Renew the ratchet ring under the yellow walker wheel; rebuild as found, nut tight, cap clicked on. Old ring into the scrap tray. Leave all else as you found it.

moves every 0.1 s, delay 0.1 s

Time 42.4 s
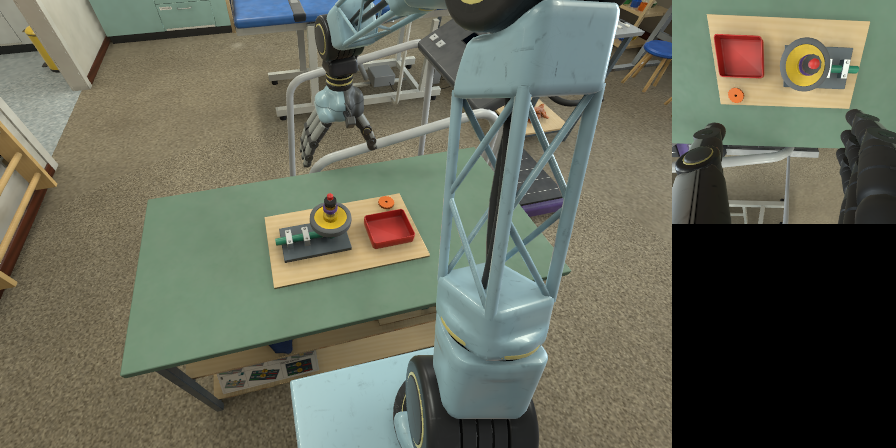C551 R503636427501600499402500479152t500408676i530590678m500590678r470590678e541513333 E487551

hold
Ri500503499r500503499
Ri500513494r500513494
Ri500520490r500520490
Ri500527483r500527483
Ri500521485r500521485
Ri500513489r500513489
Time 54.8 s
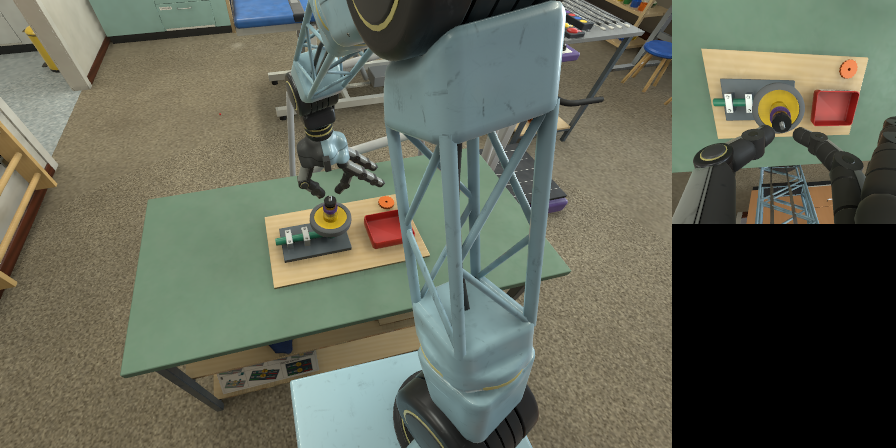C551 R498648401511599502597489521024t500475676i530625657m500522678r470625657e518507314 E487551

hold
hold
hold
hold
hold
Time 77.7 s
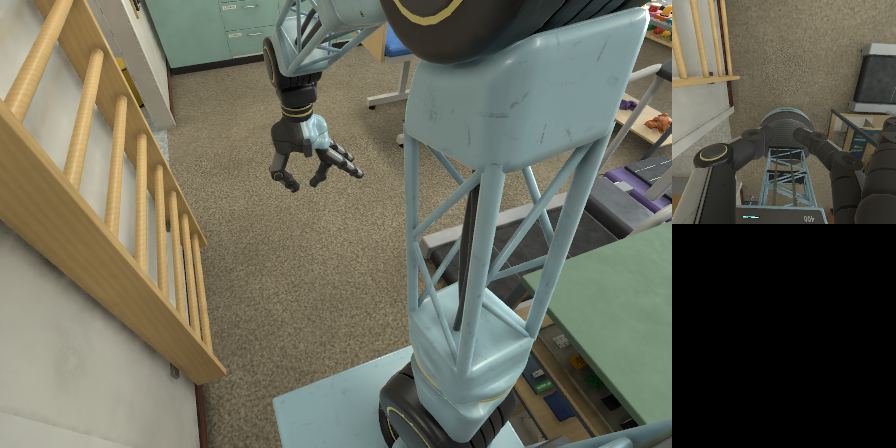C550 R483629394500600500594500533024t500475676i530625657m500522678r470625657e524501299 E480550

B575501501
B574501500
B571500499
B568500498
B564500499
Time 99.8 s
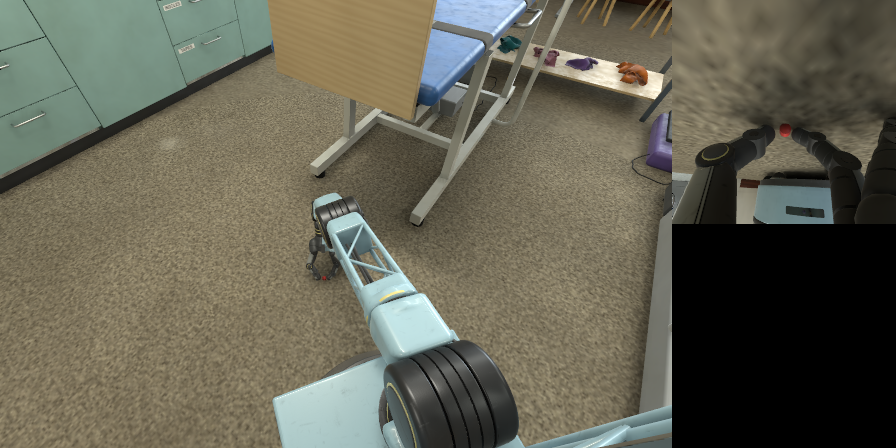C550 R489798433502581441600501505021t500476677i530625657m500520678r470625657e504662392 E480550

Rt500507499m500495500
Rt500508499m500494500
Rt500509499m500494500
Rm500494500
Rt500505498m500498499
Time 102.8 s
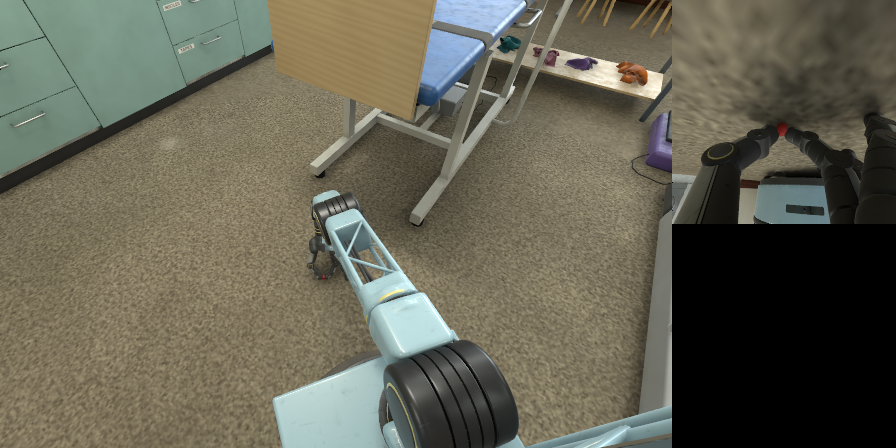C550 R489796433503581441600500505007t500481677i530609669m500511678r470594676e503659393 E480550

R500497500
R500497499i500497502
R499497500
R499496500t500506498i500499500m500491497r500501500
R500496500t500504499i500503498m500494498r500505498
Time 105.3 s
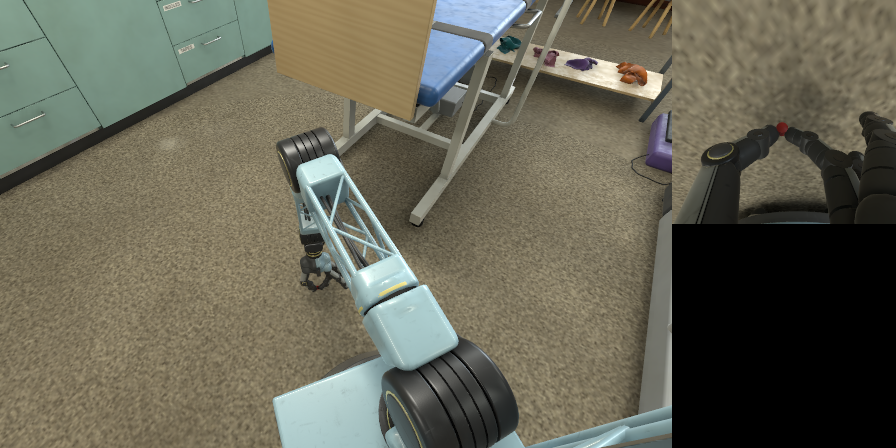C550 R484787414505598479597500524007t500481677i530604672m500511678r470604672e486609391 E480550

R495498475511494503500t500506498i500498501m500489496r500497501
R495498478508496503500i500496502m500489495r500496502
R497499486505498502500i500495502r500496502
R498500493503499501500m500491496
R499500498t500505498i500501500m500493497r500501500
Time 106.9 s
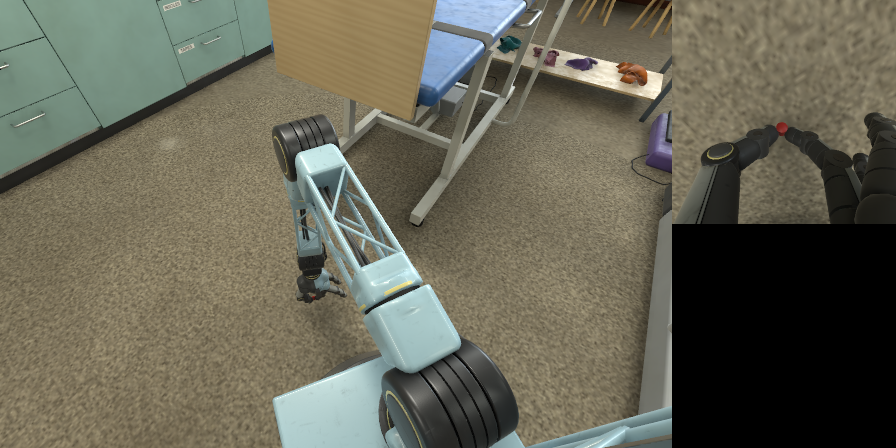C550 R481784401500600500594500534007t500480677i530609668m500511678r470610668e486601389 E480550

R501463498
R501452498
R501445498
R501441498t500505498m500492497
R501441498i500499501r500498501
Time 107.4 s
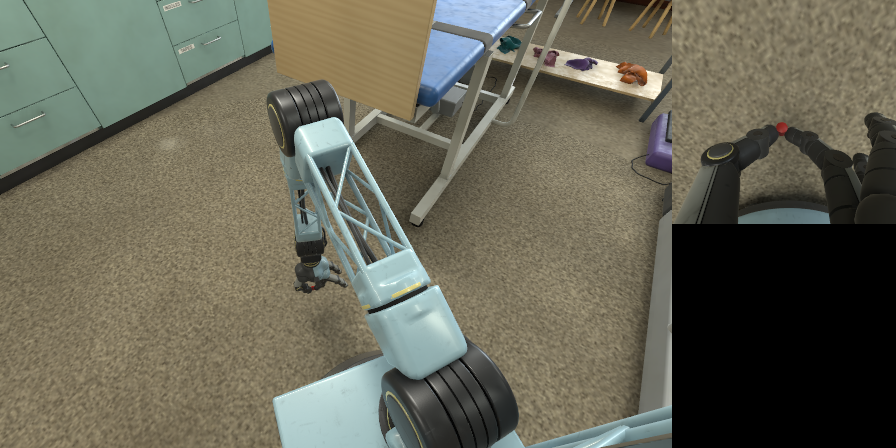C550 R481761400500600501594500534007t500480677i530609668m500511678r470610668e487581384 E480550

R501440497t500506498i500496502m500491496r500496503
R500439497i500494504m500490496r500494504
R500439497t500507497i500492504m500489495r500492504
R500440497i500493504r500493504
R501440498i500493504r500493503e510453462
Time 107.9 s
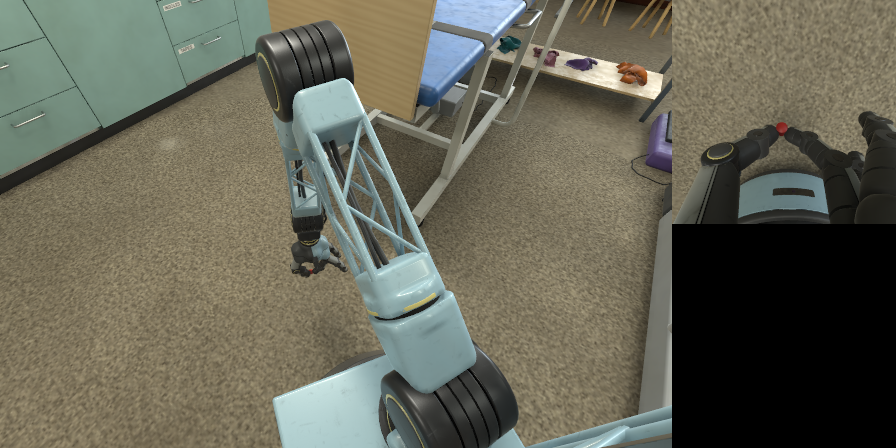C550 R482731398500600501594500534006t500481677i530602672m500510678r470602673e490553369 E480550

R501440498i500495503m500490496r500495503e512455460
R501439498e512457458
R501439497e512459457
R500439498t500506498i500498501r500498501
R501440498
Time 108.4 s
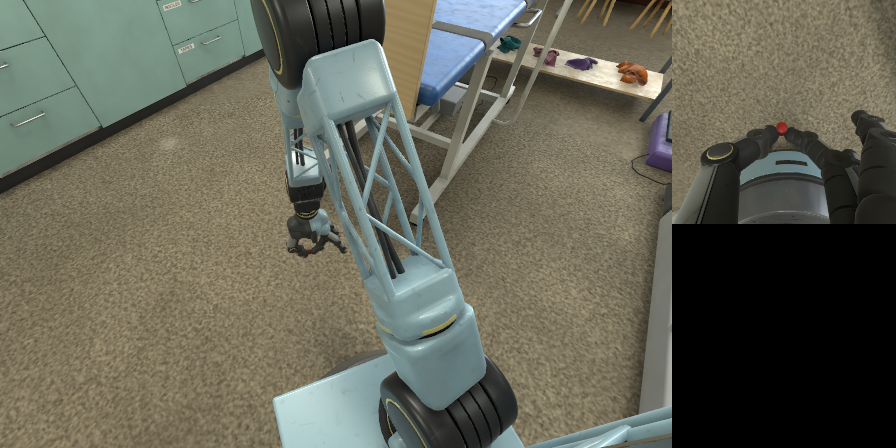C550 R483699397500600501594500534006t500481676i530596676m500510678r470596676e496529349 E480550

R501440498
R501440498
R501439498
R500439498
R500439498
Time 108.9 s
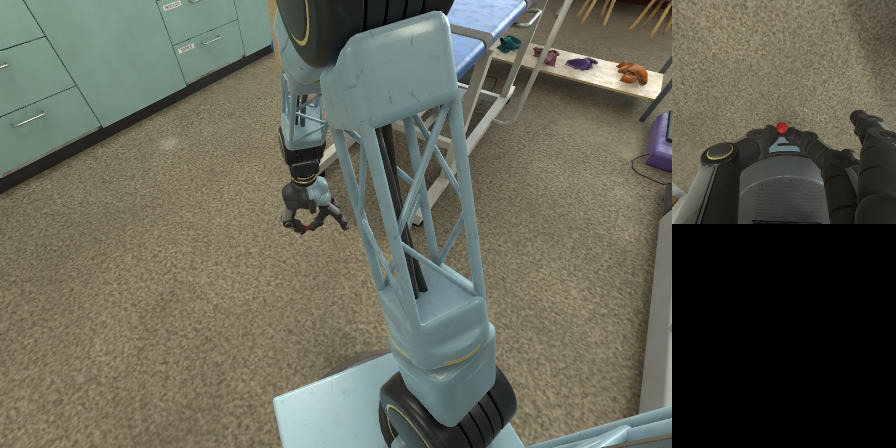C550 R483669396500600501594500534006t500481676i530595676m500510678r470595676e505513327 E480550

R500440498
R501442498
R501445498
R501452499
R501461499
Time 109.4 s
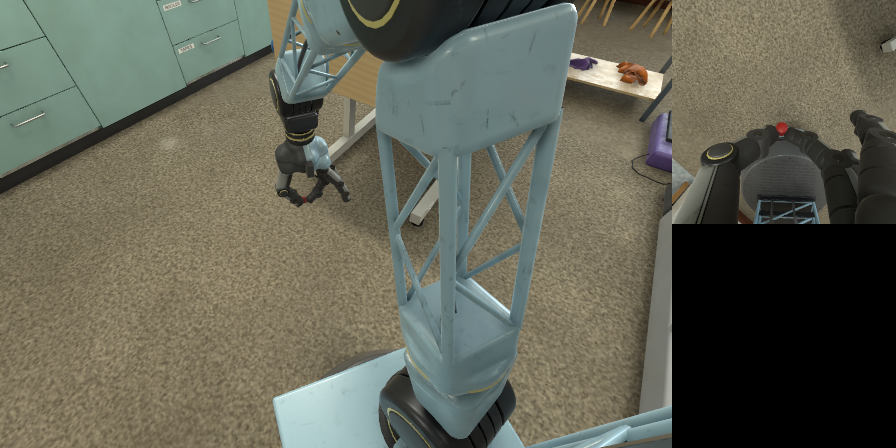C550 R483640394500600501594500534006t500481676i530595676m500510678r470595676e517504308 E480550

R500473500
R500481500
hold
R500496500t500505499i500502499m500492497r500502499
Rt500504499i500507496m500494498r500507496
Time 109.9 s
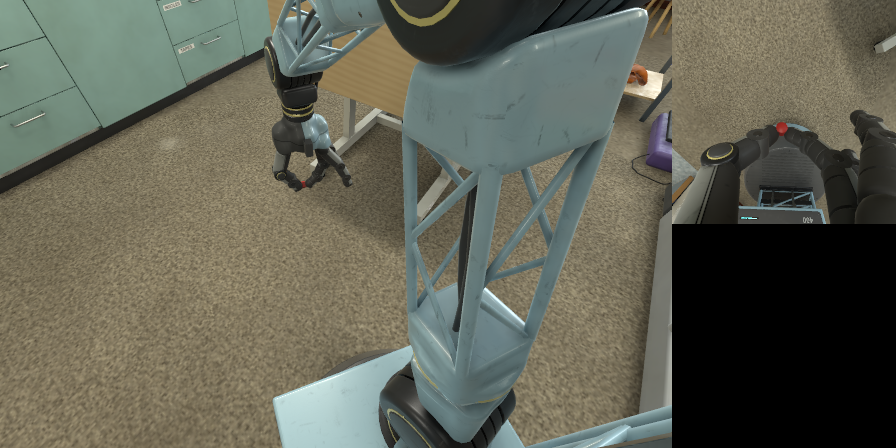C550 R484629394500600500594500534006t500481676i530595676m500510678r470595676e522501302 E480550

Ri500510495r500510495
Ri500510494r500510495
Ri500508496r500507496
R500497500i500505497r500505497e501497501
R500494500e501493501
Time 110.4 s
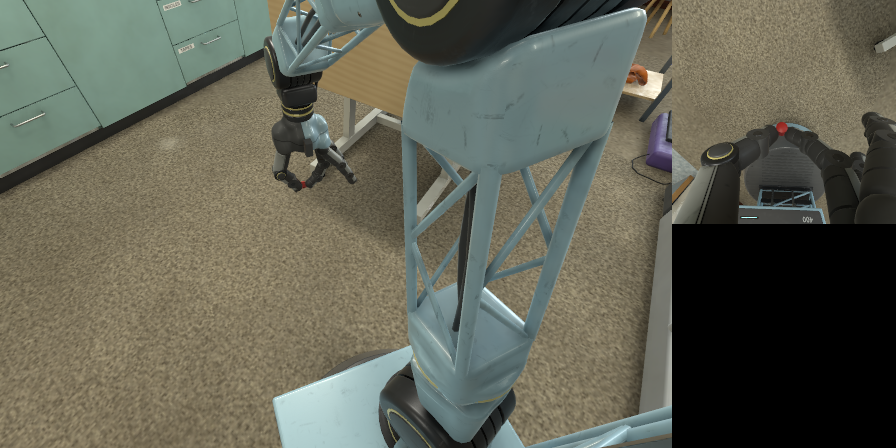C550 R484629394500600500594500534007t500480677i530608670m500511678r470607670e522501302 E480550

R500489500e500489501
R500487500e500486500
R500483500i500501499r500501499e500483500
R500480500e500480500
R500477500e500478500
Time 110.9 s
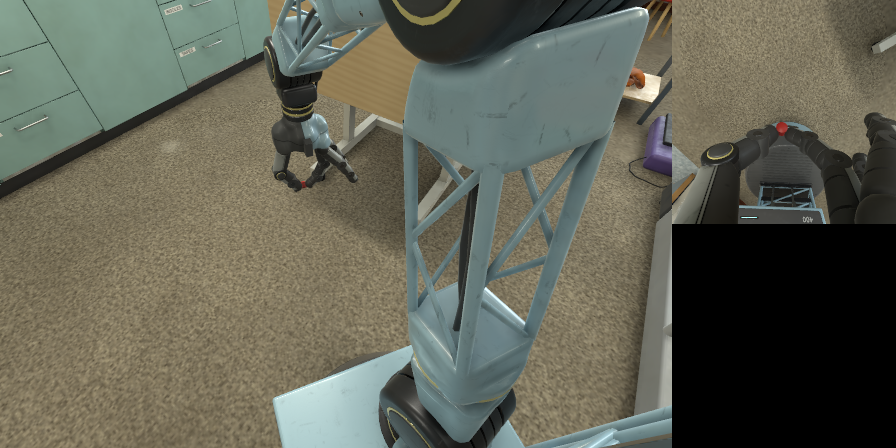C550 R484629394500600500594500534007t500480677i530609669m500511678r470610669e522502302 E480550

R500474500e501477499
R500473500e501477498
R500474500e501477499
R500476501e500477500
R501478501e500477501
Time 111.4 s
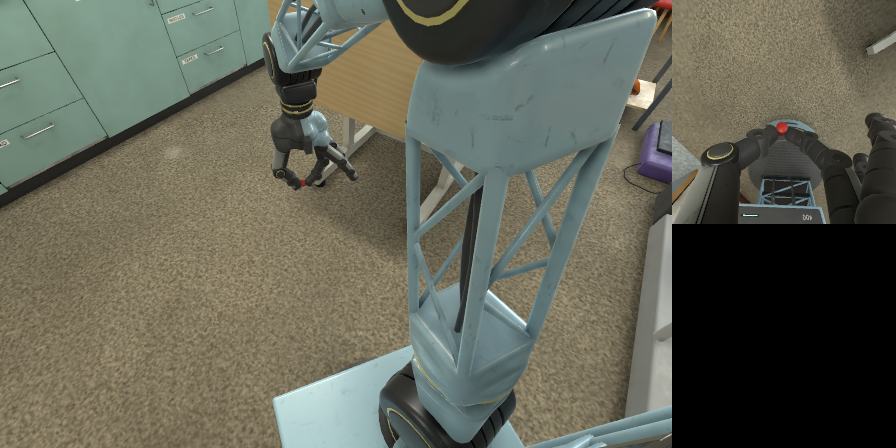C550 R484627394500600500594500534007t500480677i530610668m500511678r470610668e523502301 E480550

R500478500e499477501
R500477500e500477500
R500477500e500478500
R500479500e500478500
R500479500e500478500
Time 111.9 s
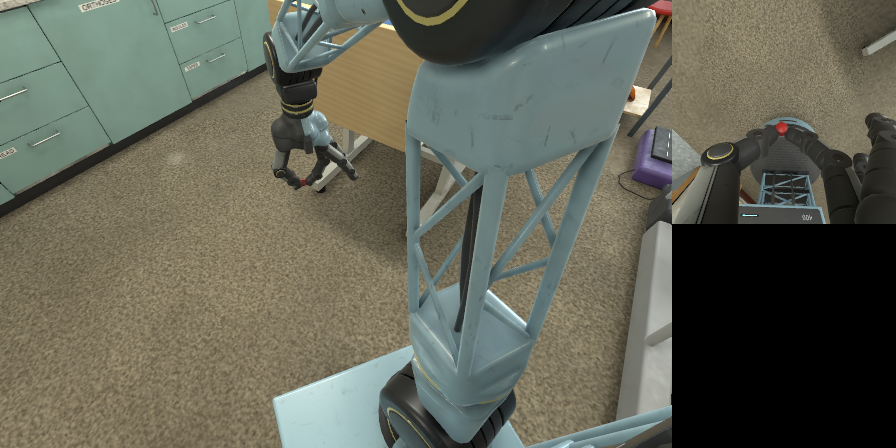C550 R484627394500600500594500534007t500480677i530610668m500511678r470610668e523502302 E480550

R500479500e500478500
R500477500e500478499
R500477500e500478500
R500478500e500478500
R501479500e500478500
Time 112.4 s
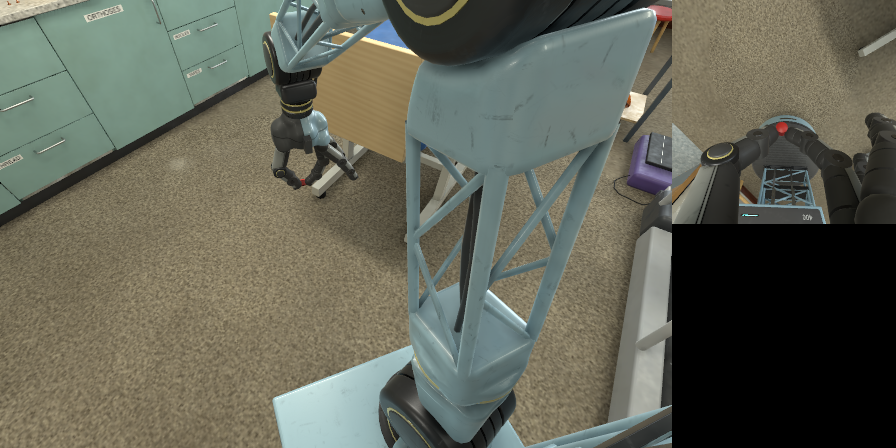C550 R484627394500600500594500534007t500480677i530610668m500511678r470610668e523502302 E480550

R500479500e499478500
R500477500e500478500
R500477500e500478500
R500478500e500478500
R500479500e500478500
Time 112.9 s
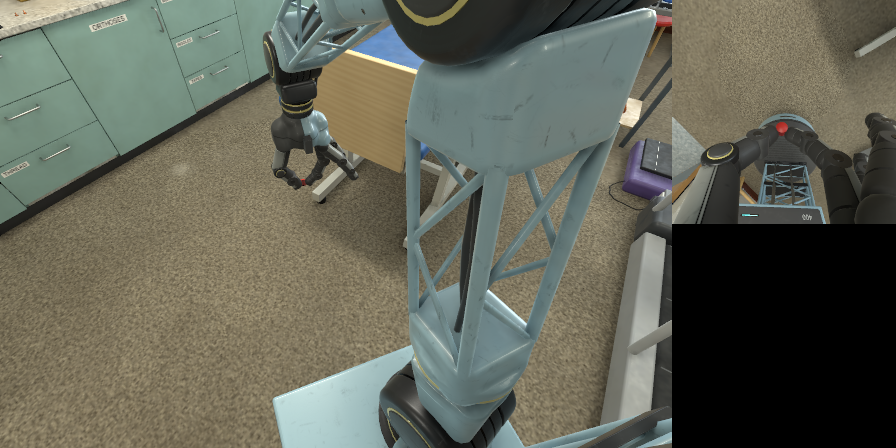C550 R484627394500600500594500534007t500480677i530610668m500511678r470610668e523502301 E480550

R500479500e500478501
R500477500e500478500
R500478500e500478500
R500479500e500478500
R501478500e500478500
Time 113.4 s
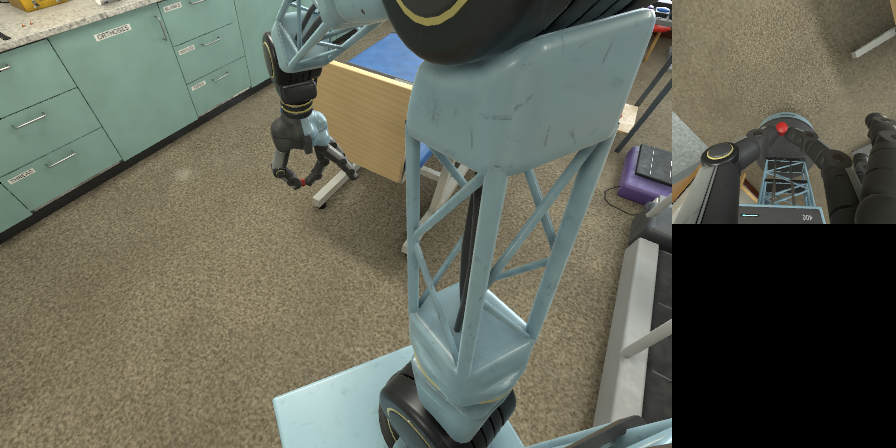C550 R484627394500600500594500534007t500480677i530610668m500511678r470610668e523502302 E480550

R500477500e500478500
R500478500e500478500
R500479500e500478500
R500479500e500478500
R500477500e500478500
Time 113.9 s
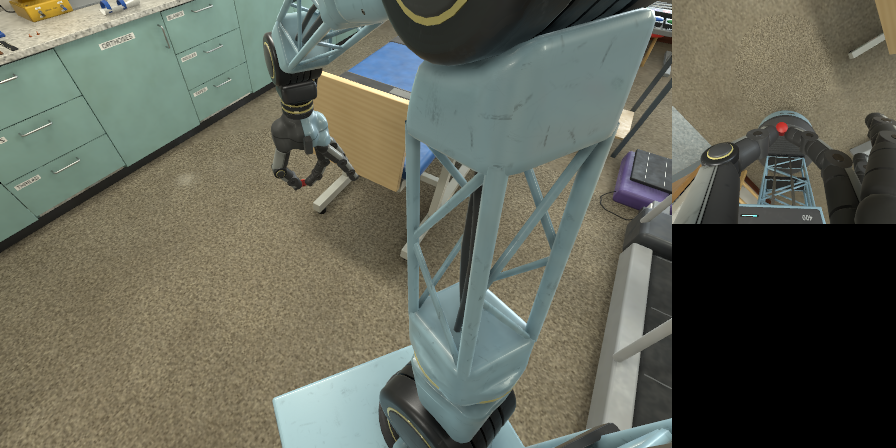C550 R484627394500600500594500534007t500480677i530610668m500511678r470610668e523502302 E480550

R500478500e500478500
R500479500e500478500
R500478500e500478500
R500477500e500478500
R500478500e500478500
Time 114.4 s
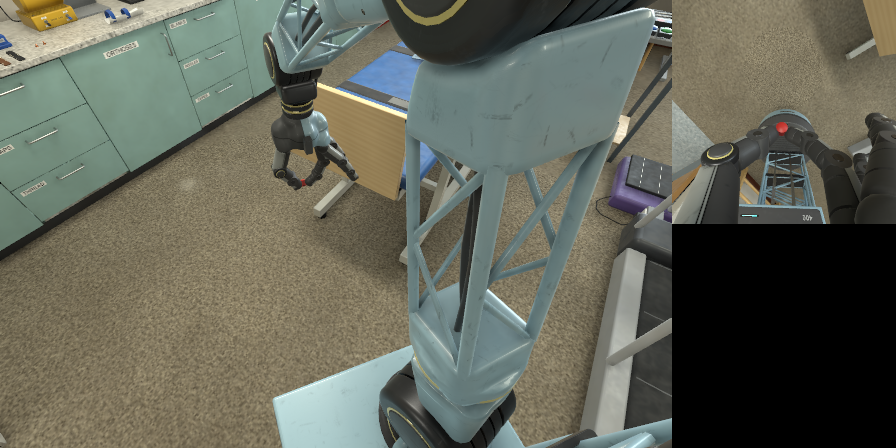C550 R484627394500600500594500534007t500480677i530610668m500511678r470610668e523502302 E480550

R500479500e500478500
R500480500e499478500
R500481500e499478501
R500485500e498480502
R501489500e499485502
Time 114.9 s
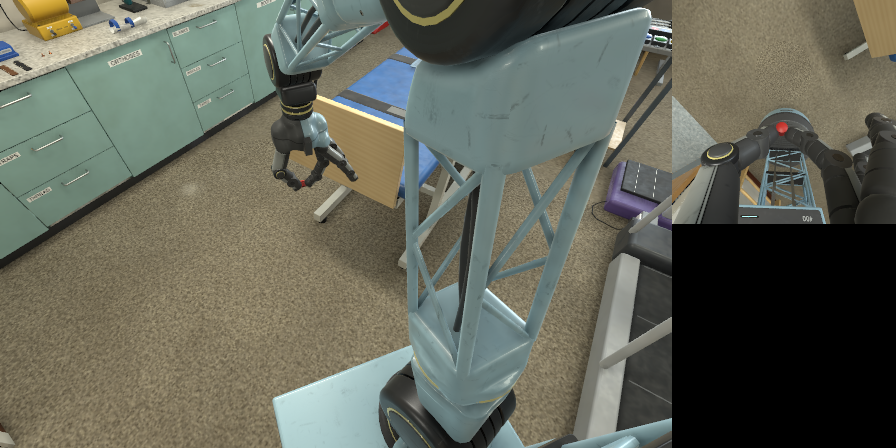C550 R483628394500600500594500534007t500480677i530610668m500511678r470610668e522502302 E480550

R500492499e500491500
Re501496499
hold
hold
B500500501
B495500504
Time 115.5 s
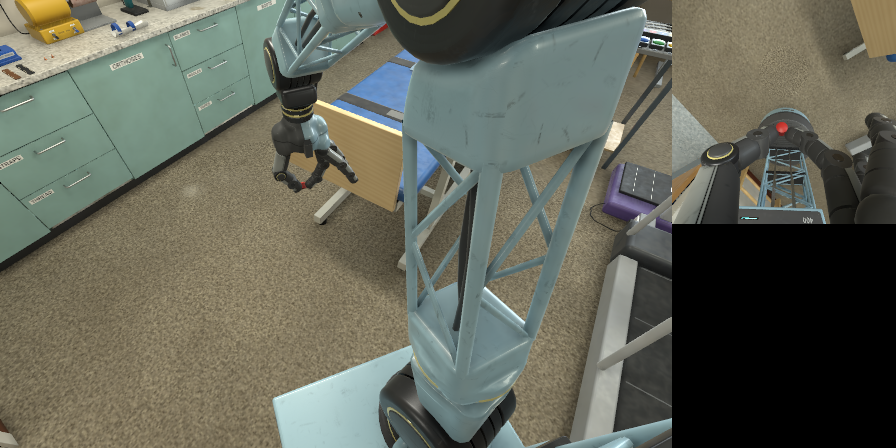C550 R484629394500600500594500534007t500480677i530610668m500511678r470610668e522501302 E480550

B488500509
B478500513
B469500515
R501499500 B460500518
B453500524
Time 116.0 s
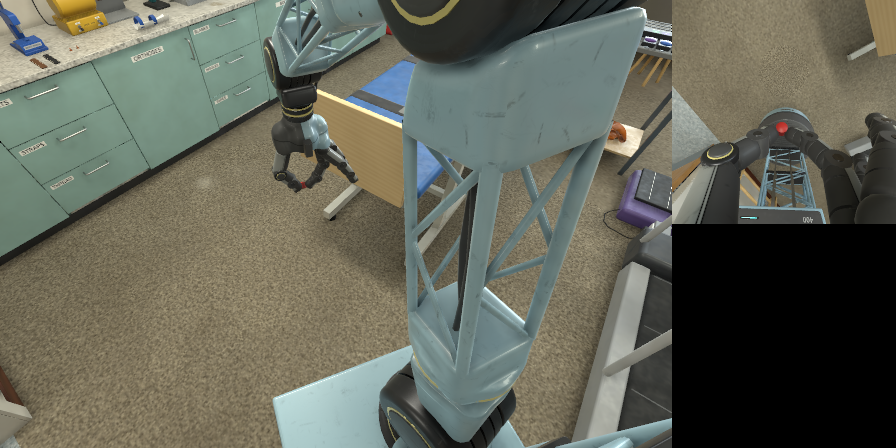C550 R484629394500600500594500534007t500480677i530610668m500511678r470610668e522501302 E480550

R500499499 B446500530
B440499536
B435499541
B431499545
R500500500 B427499548
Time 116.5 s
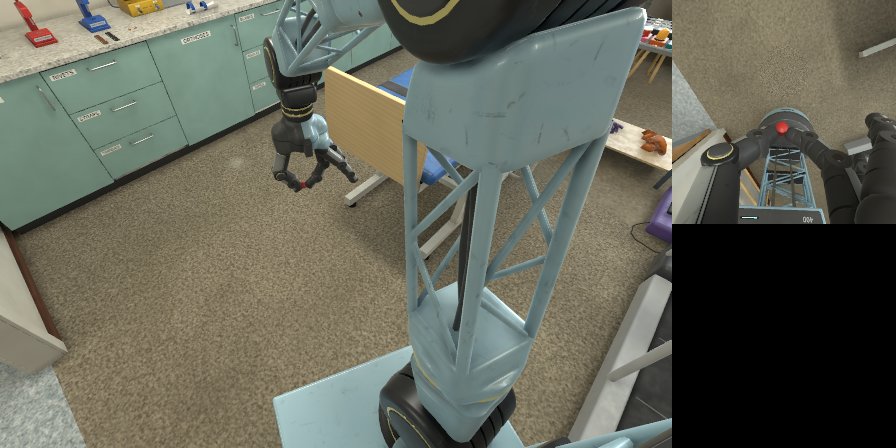C550 R483629394500600500594500534007t500480677i530610668m500511678r470610668e522501302 E480550

B425498552
R499499499 B425498554
B426498554
B427498553
B429498552
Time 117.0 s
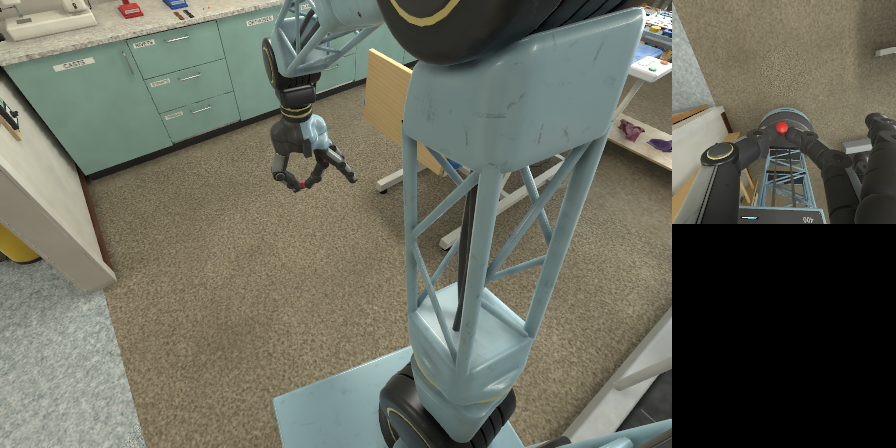C550 R483629394500600500594500534007t500480677i530610668m500511678r470610668e522501302 E480550

B433498550
R501500501 B438498546
B444498542
B451499536
B458499530
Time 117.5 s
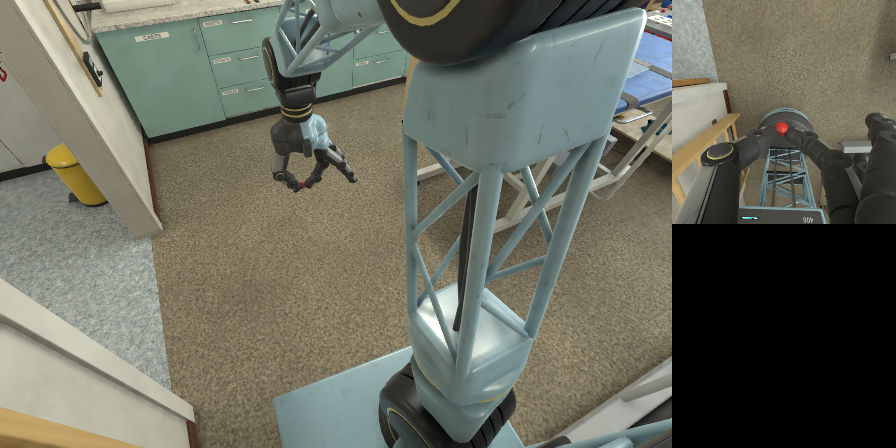C550 R483629394500600500594500534007t500480677i530610668m500511678r470610668e522501302 E480550

B466500525
R501500501 B475500519
B484500513
hold
B495500502
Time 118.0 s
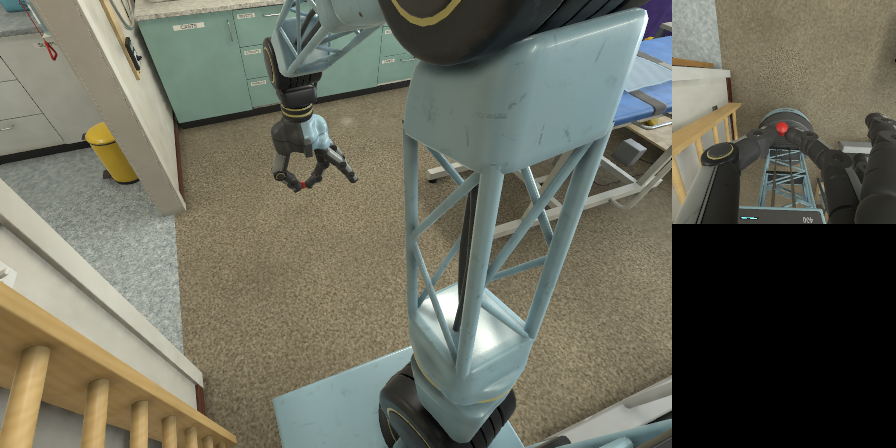C550 R483629394500600500594500534007t500480677i530610668m500511678r470610668e522501302 E480550

B492500499
B485500499
B478500500
B471500500
B465500500
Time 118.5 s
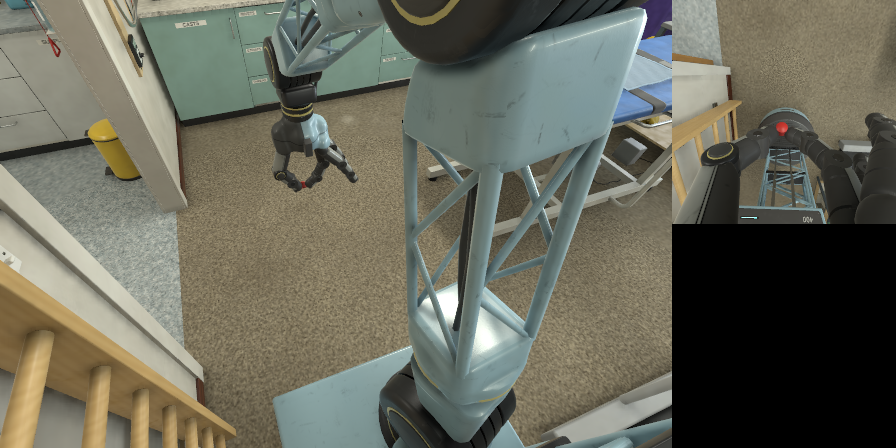C550 R484629394500600500594500534007t500480677i530610668m500511678r470610668e522501302 E480550

B459500500
B454500500
B448500500
B443500500
B438500500
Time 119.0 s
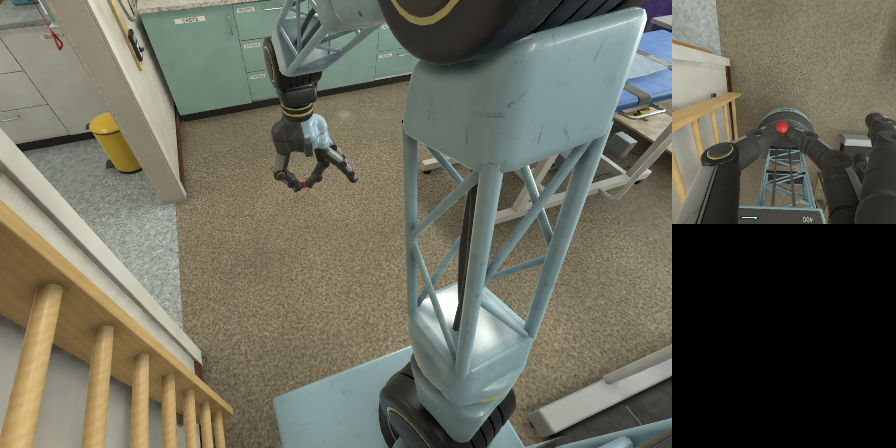C550 R484629394500600500594500534007t500480677i530610668m500511678r470610668e522501302 E480550

B435500500
B431500500
B428500501
B425500500
B424500500
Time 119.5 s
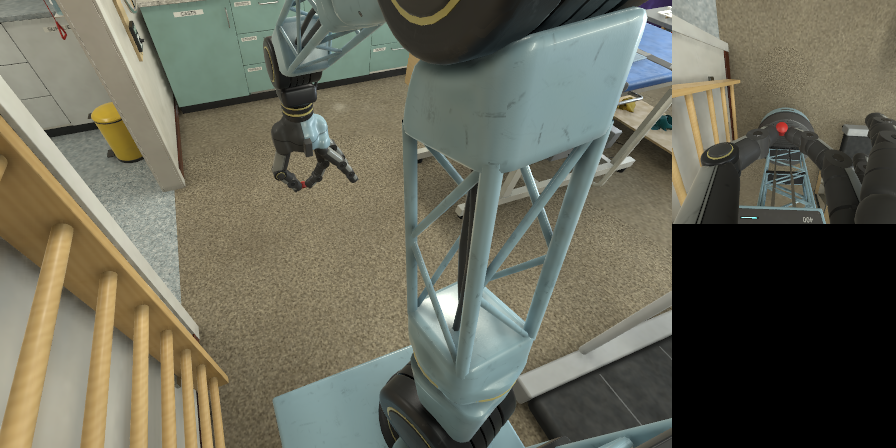C550 R483629394500600500594500534007t500480677i530610668m500511678r470610668e522501302 E480550

B422500500
B421500500
B421500500
B422500500
B422500501
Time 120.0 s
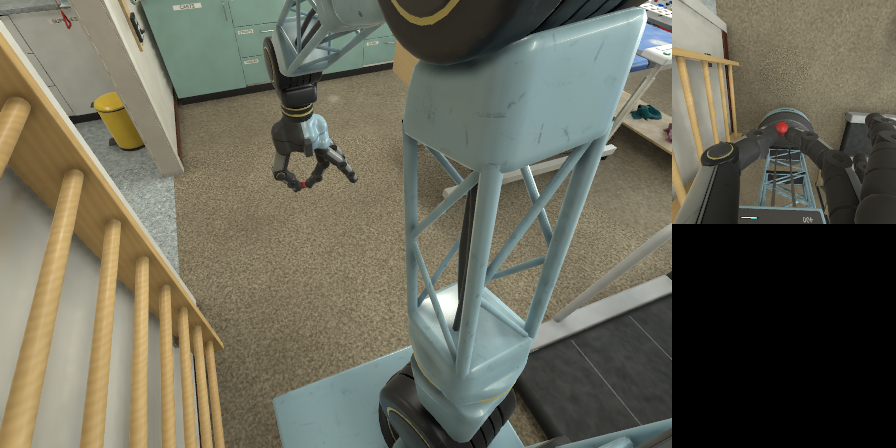C550 R483629394500600500594500534007t500480677i530610668m500511678r470610668e522501302 E480550

B423500500
B426500500
B429500500
B432500500
B435500500
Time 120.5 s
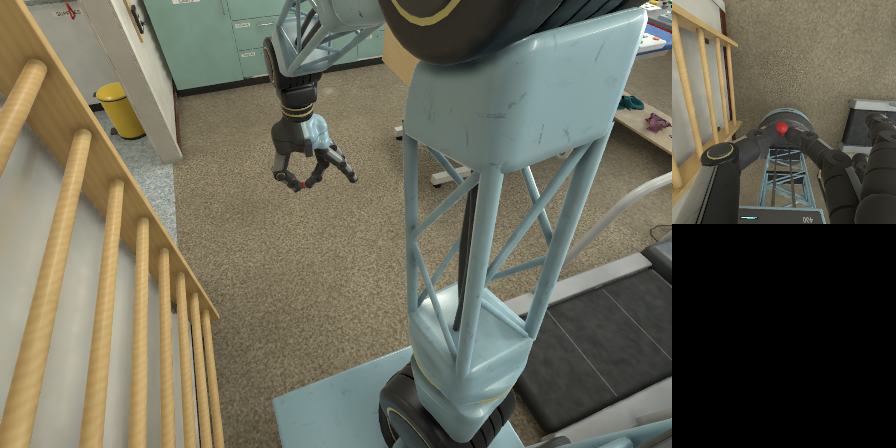C550 R483629394500600500594500534007t500480677i530610668m500511678r470610668e522501302 E480550

B439500500
B444500500
B450500500
B455500500
B460500500
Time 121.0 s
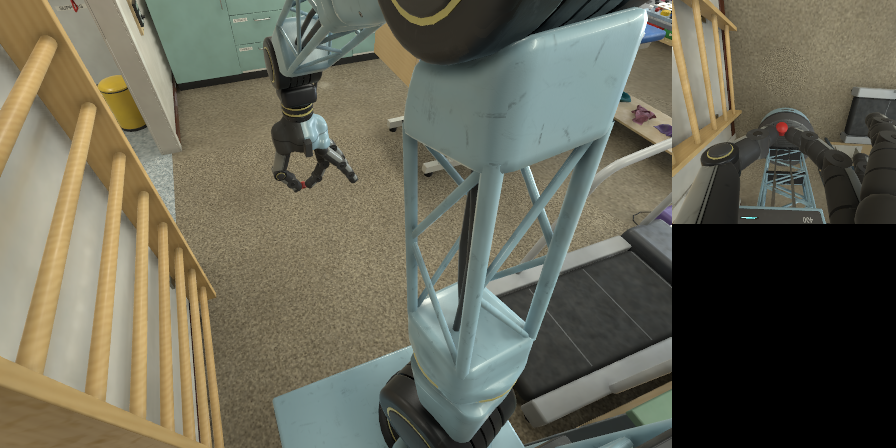C550 R483629394500600500594500534007t500480677i530610668m500511678r470610668e522501302 E480550

B466500500
B473500500
B479500500
B486500500
B493500500
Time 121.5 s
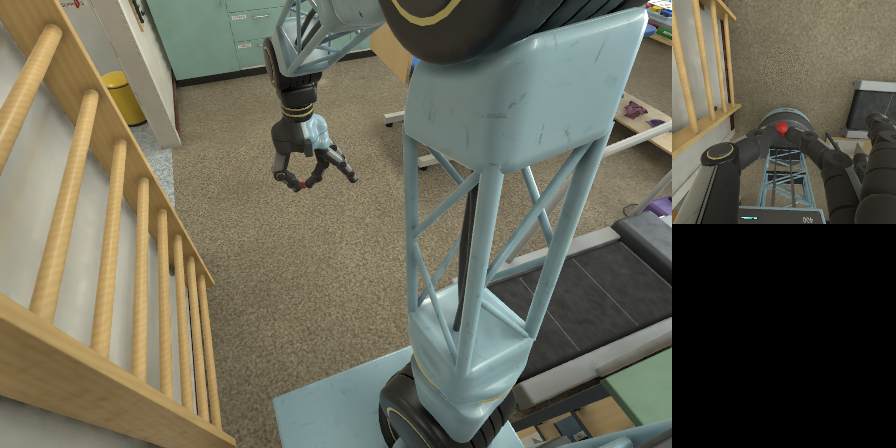C550 R483629394500600500594500534007t500480677i530610668m500511678r470610668e522501302 E480550

hold
R500501501
hold
hold
hold
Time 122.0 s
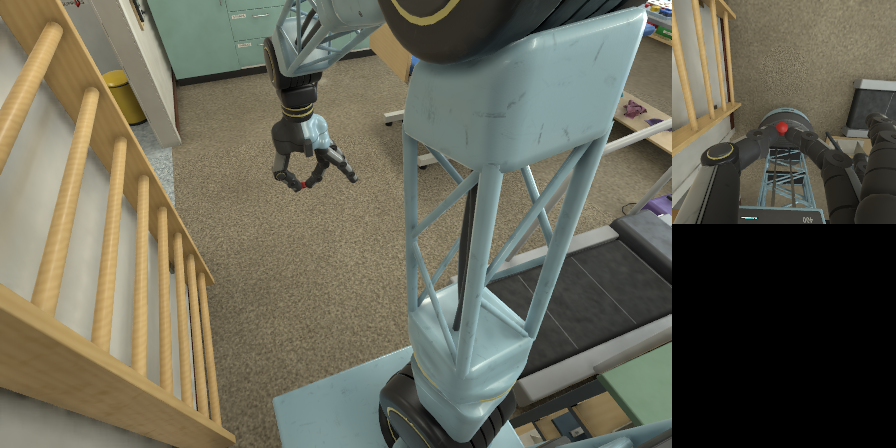C550 R483629394500600500594500534007t500480677i530610668m500511678r470610668e522501302 E480550

B499500500
B494500500
B485500500
B475500500
B464500500
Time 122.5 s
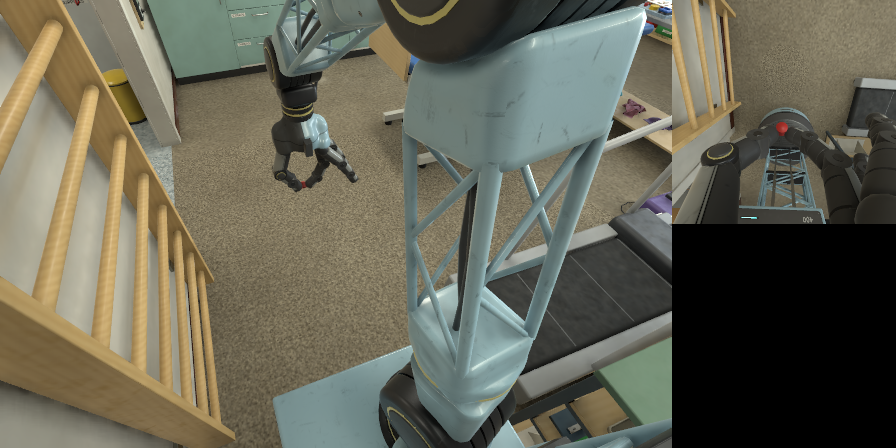C550 R484629394500600500594500534007t500480677i530610668m500511678r470610668e522501303 E480550

B455500500
B446500500
B440500500
B434500500
B430500500
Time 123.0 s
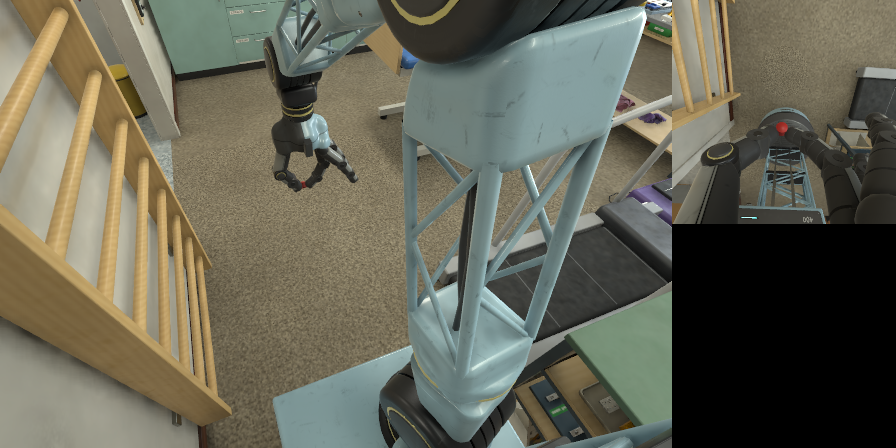C550 R484629394500600500594500534007t500480677i530610668m500511678r470610668e521501305 E480550

B427500500
B426500500
B427500500
B429500500
B433500500
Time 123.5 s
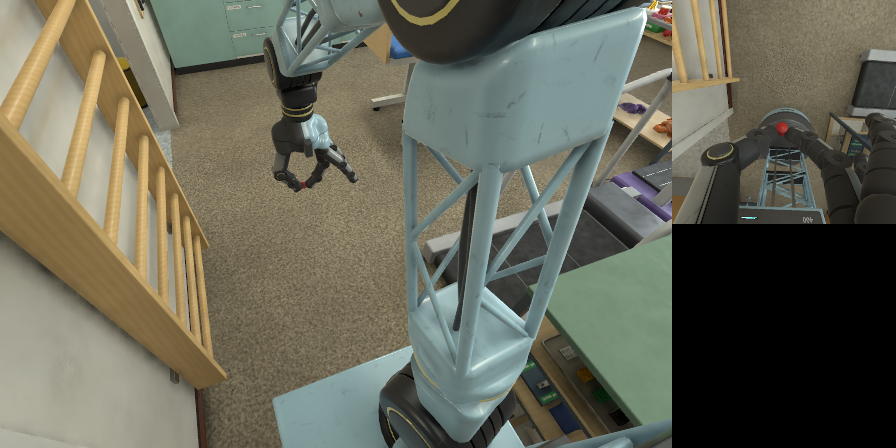C550 R483629394500600500594500534007t500480677i530610668m500511678r470610668e521501306 E480550

B438500500
B445500500
B453500500
B463500501
B472500501
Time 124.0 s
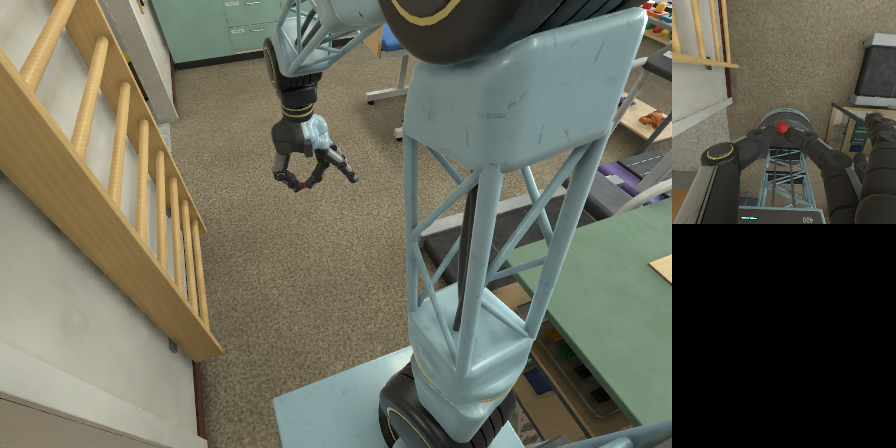C550 R483629394500600500594500534007t500480677i530610668m500511678r470610668e521501304 E480550

B483500500
B492500500
B496500502
B494500506
B488500511
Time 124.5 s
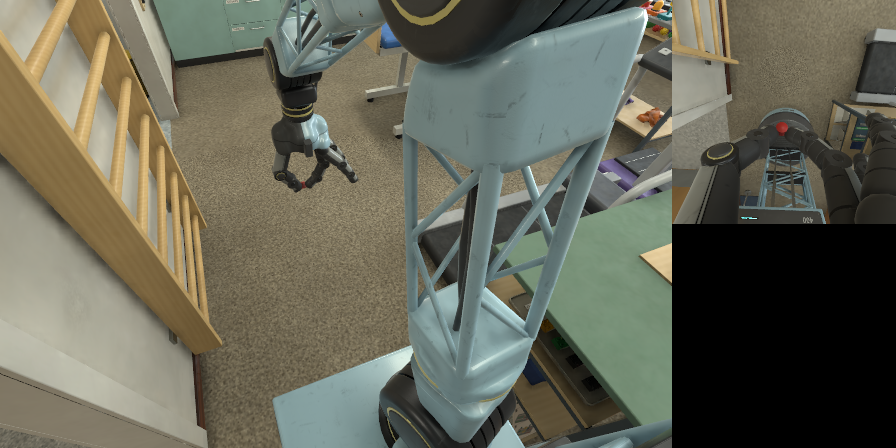C550 R484629394500600500594500534007t500480677i530610668m500511678r470610668e522501302 E480550

B482499516
B477499520
B473499524
B468499527
R500500499 B463499532
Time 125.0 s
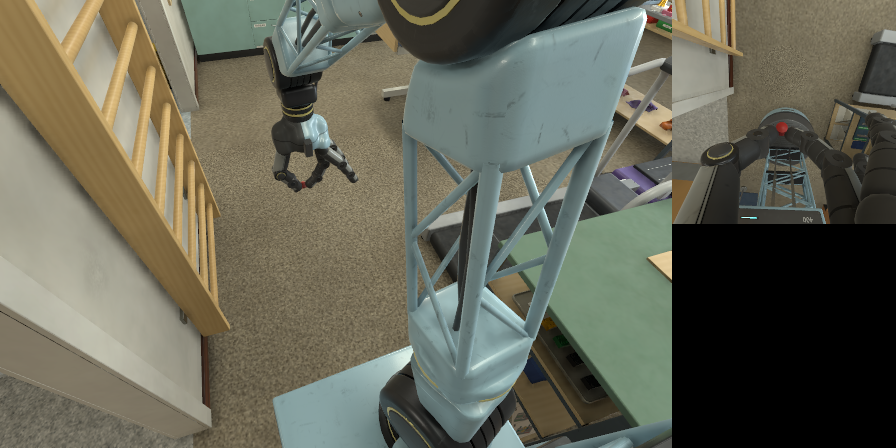C550 R484629394500600500594500534007t500480677i530610668m500511678r470610668e522501304 E480550

B458498536
B453498541
B449498544
R500499499 B445498546
B442497551
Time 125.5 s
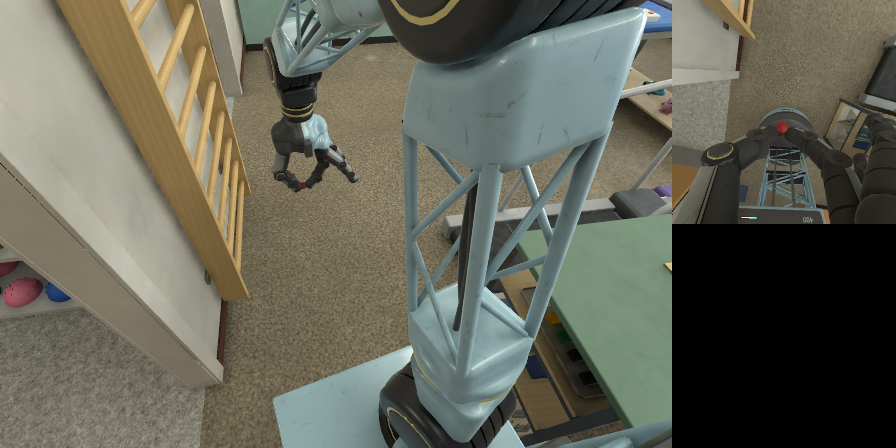C550 R483629394500600500594500534007t500480677i530610668m500511678r470610668e522501305 E480550

B439497554
B435496557
B432496558
B429496561
R500500500 B427496562
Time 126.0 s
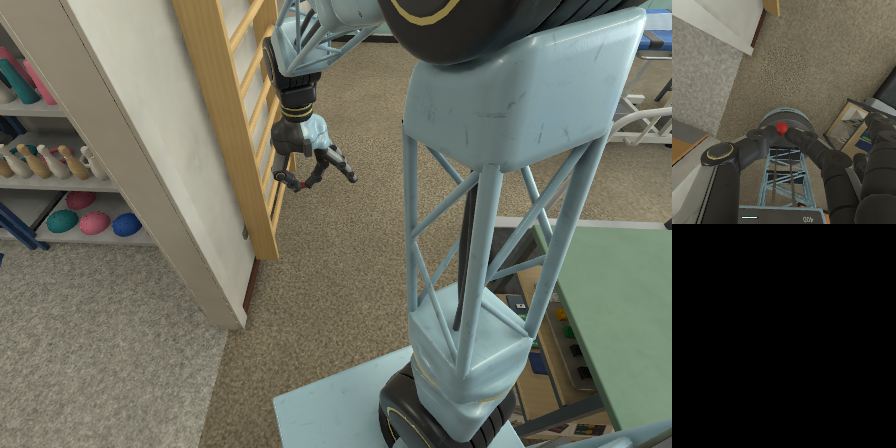C550 R483629394500600500594500534007t500480677i530610668m500511678r470610668e522501306 E480550

B425495566
B424495567
B422495567
B421495568
B420494570
